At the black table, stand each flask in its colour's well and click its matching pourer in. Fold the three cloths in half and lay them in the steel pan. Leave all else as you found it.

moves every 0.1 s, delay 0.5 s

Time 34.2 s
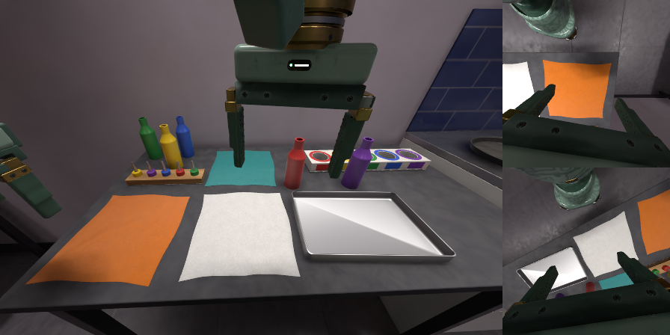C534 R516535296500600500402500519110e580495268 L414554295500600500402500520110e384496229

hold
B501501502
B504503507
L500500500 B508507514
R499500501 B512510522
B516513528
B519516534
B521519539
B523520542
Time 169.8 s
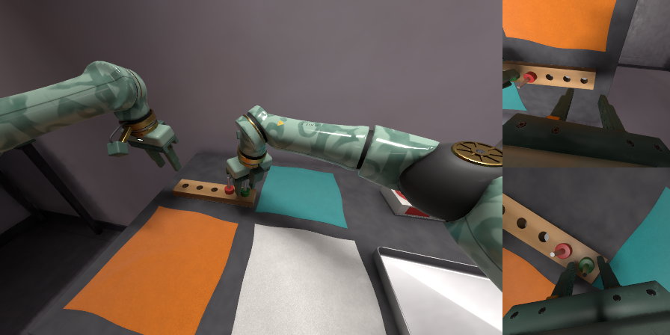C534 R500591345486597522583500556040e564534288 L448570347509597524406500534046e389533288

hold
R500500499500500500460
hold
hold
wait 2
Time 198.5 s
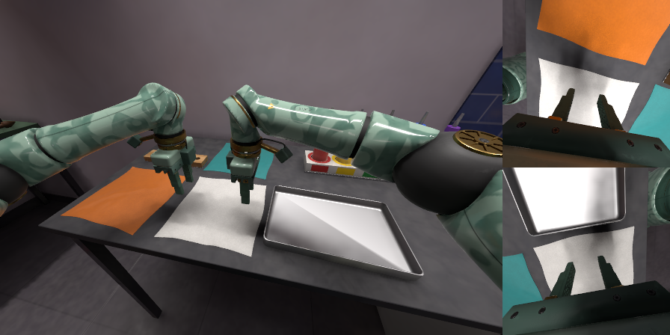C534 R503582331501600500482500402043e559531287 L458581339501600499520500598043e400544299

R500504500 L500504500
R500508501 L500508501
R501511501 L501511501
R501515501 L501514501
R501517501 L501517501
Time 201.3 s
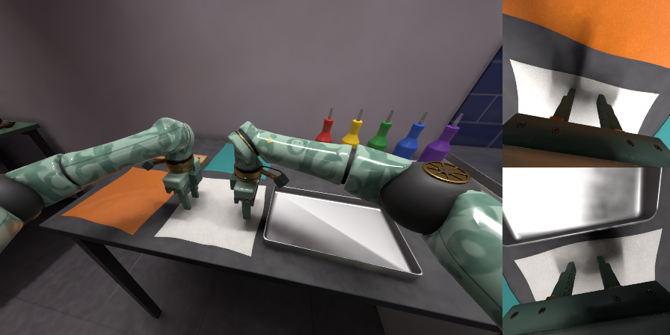C534 R503600333500600501481501402040e561542289 L459599341501600500521500598041e401554299

hold
hold
hold
R501502500500500500494 L500502500500500500495
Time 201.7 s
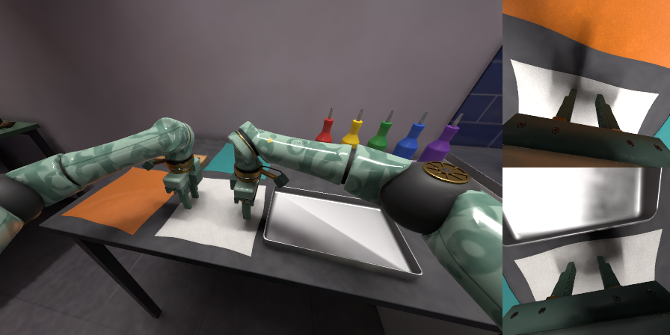C534 R503600333500600500481500402036e560542289 L459599341501600500521500598035e401554299

hold
hold
hold
R500502500500500500495 L500502500500500500494
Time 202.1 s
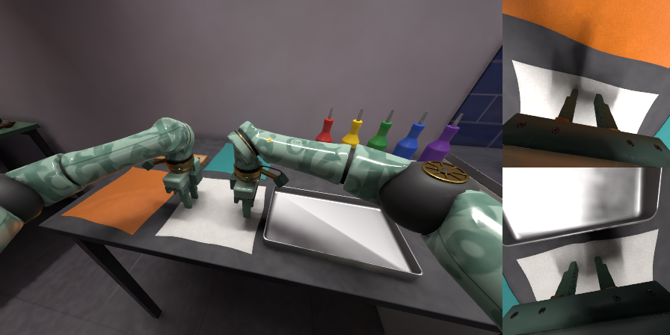C534 R503600333500600500481500402032e560542289 L459598341500600500521500598031e401554299

hold
hold
hold
R501502500500500500494 L500502500500500500495
hold
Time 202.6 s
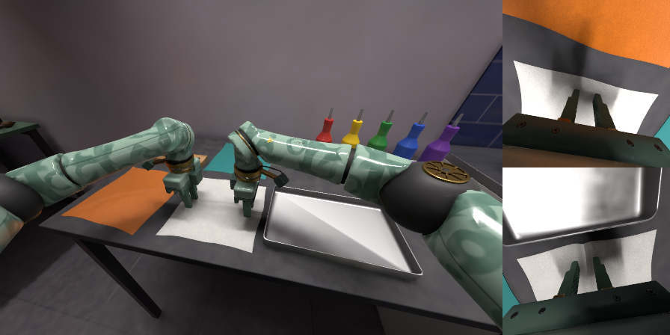C534 R503600333500600500481500402021e560542289 L459598341500600500521500598021e401554299

hold
hold
R500502500500500499495 L500502500500500500495
hold
R500502500500500500500
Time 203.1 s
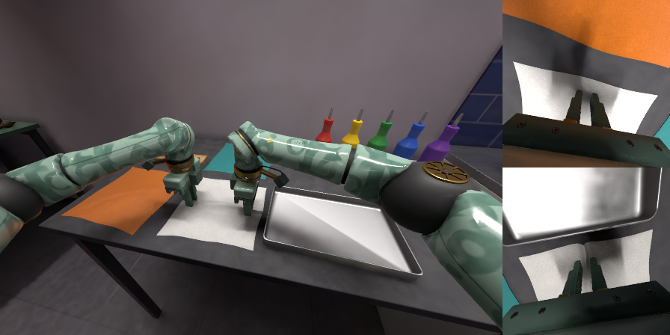C534 R503600333500600500481500402016e561542289 L459598341500600500521500598016e401554299

hold
R501502501500500500496 L500502500500499500496
hold
R501502500500500500503 L500502500500500500500
hold
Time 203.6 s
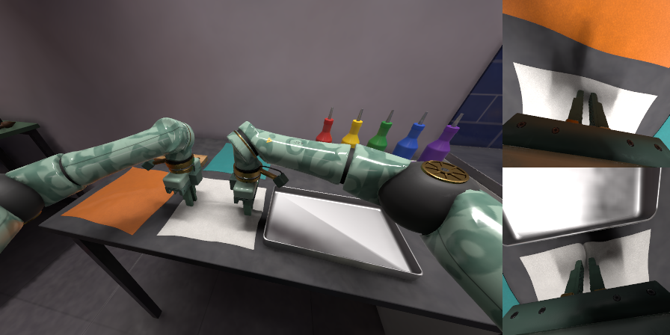C534 R503600333500600500481501402011e560541289 L459598341500600500521500598011e401554299

R500502500500500500495 L500502500500500500495
hold
hold
hold
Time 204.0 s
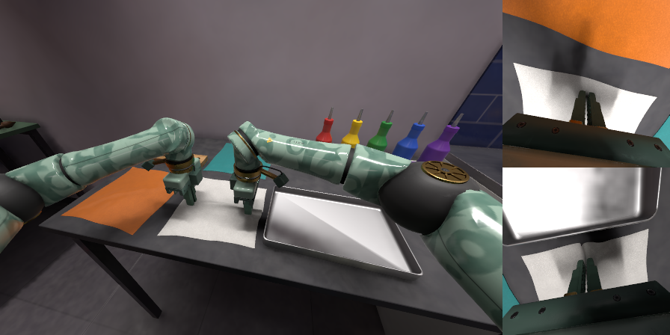C534 R503600333500600500481500402005e560542289 L459599341500600500520500598006e401554299

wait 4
R501501500 L500499500
R501499500 L500496500500500500511
R501496500 L500494500
R500493500 L500492500500500500526
R500490500 L500493499
R500490499 L500496499500500500513
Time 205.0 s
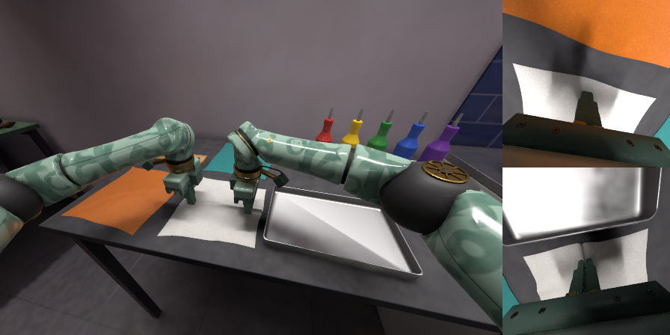C534 R503600333500600500481500402002e560542289 L459599341500600501520499598000e401554299

R500492499 L500498500
R500494499
R500496499
hold
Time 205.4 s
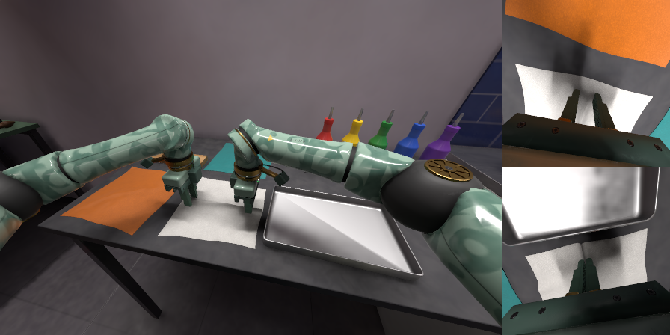C534 R503598333500600500481500402002e560541289 L459596341500600500520500598033e401553299

R500499500
hold
hold
hold
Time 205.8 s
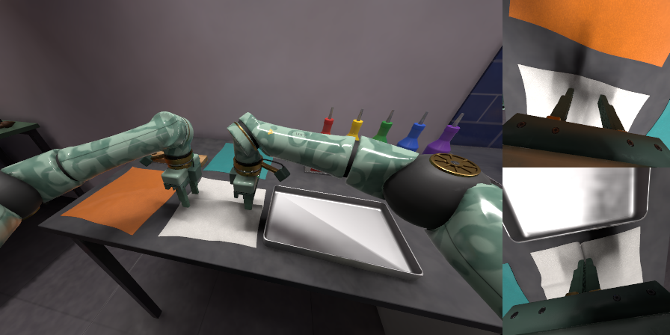C534 R503595333500600500481500402002e560538289 L459595341500600500520500598046e401552299

hold
L500500499
L500501499
L499502499
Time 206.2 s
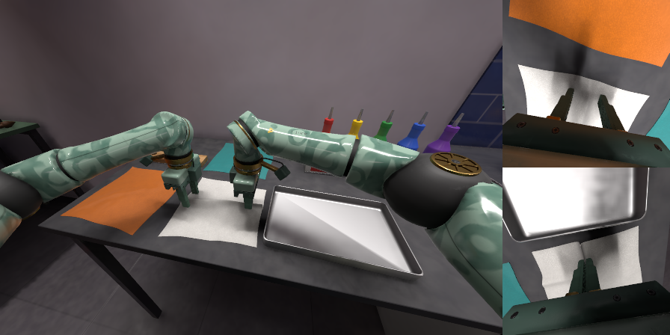C534 R503594333500600500481500402002e560538289 L459595341500600500520500598046e401552299

L499504500
L500505500
L500505500
L500505499
L500504499
L500503500500500500497
hold
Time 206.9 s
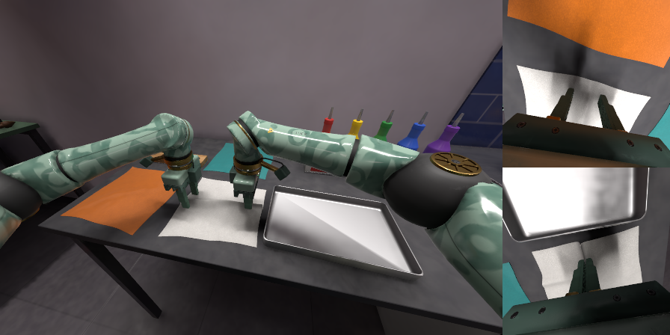C534 R503594333500600500481500402002e560538289 L459596341500600500520500598046e401553299

hold
hold
hold
hold
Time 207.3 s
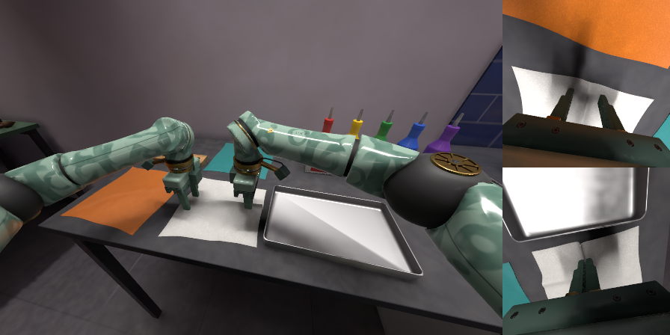C534 R503594333500600500481500402002e560538289 L459598341500600500520499598046e401554299

L500503500500500499497
hold
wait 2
L500503500500500500495
hold
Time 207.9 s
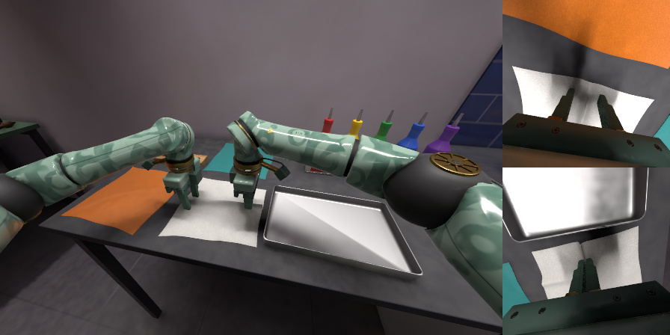C534 R503594333500600500481500402002e560538289 L459598341500600500520500598043e401554299

hold
hold
hold
L500500500
hold
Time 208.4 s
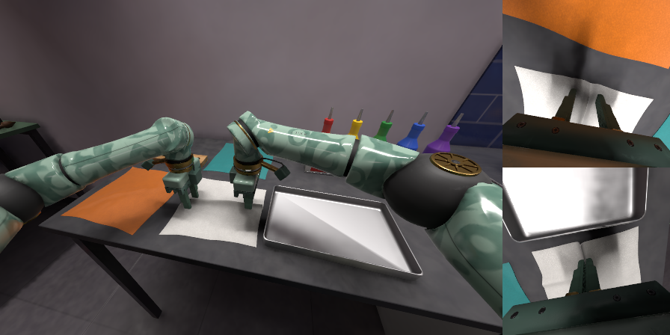C534 R503594333500600500481500402002e560538289 L459598341501600500520500598037e401554299

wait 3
L500501500
L500502500500500500497
L500502499500500500509
L500503499
hold
L500503499500500500495
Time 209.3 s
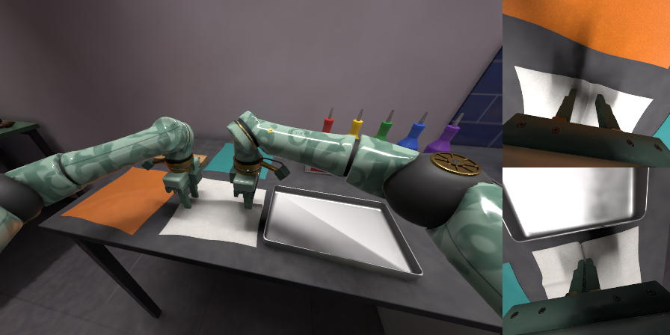C534 R503594333500600500481500402002e560538289 L459598341501600500520500598036e401554299

hold
hold
L500503500
L500503500500500500495
hold
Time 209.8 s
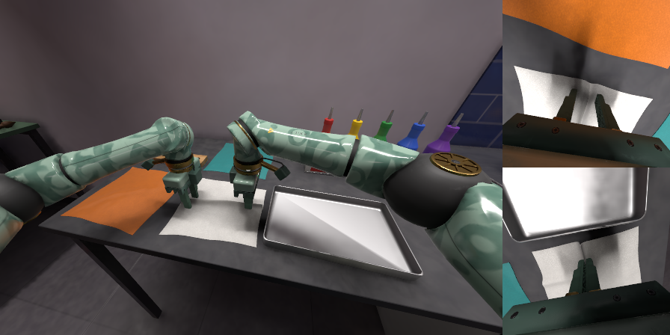C534 R503594333500600500481500402002e560538289 L459598341501600500520500598034e401554299

L500503500500500500495
hold
L500503500500500500495
hold
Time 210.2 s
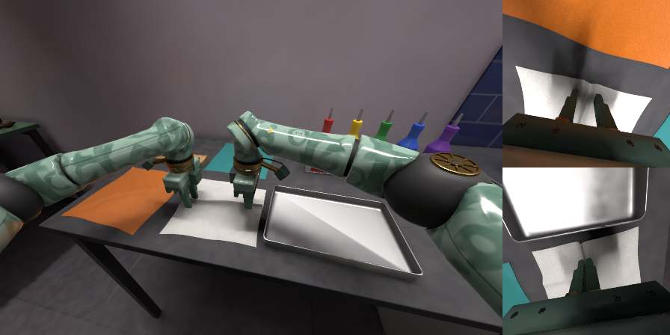C534 R503594333500600500481500402002e560538289 L459598341501600500520500598030e401554299

L500503500500500500495
hold
L500503499500500500496
hold
